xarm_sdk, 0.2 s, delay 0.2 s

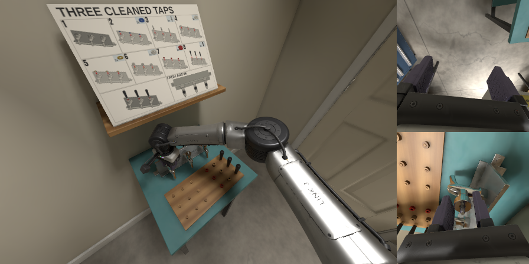R 587 -10 915, 0 -1 -100, 71 71 0, 34. L 357 353 1175, 0 0 -100, 0 -100 0, 94. Base. Head -19 44. Camera 238 -27 1424, 68 -23 -69, -32 -95 0
right.set_servo_cartesian([586.8, -10.3, 914.6, -179.8, 0.3, 135.1])
right.set_gripper_position(306)
left.set_servo_cartesian([356.5, 353.2, 1175.0, -180.0, 0.0, 0.1])
left.set_gripper_position(850)
base.move(0.0, 0.0, 0.0)
head.move(-18.8, 43.9)

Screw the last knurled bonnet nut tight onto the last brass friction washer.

right.set_servo_cartesian([586.8, -10.1, 914.8, -179.8, 0.2, 188.1])
base.move(0.0, 0.1, 0.0)
